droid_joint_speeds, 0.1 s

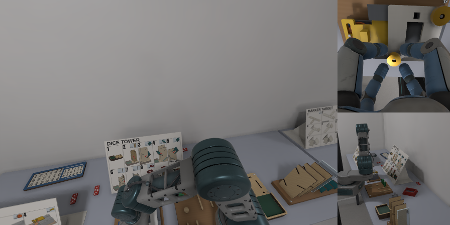R joints -4 -102 21 116 0 43 -149, 132 349 86, 0 0 -100, -27 -96 0, 36, tips 0 -28 157, 28 0 157, 0 27 157, -27 0 157. Torso joints 591. Base. Camera 24 189 778, 78 23 -58, 29 -96 0

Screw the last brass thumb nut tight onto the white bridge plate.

[0.00, 0.00, 0.00, 0.00, 0.00, 0.00, 0.00, 0.83, 0.000, 0.015, 0.000, -0.011, 0.000, 0.000, 0.000, -0.011, 0.000, 0.010, 0.000, 0.000, 0.000, 0.000, 0.000, 0.00]
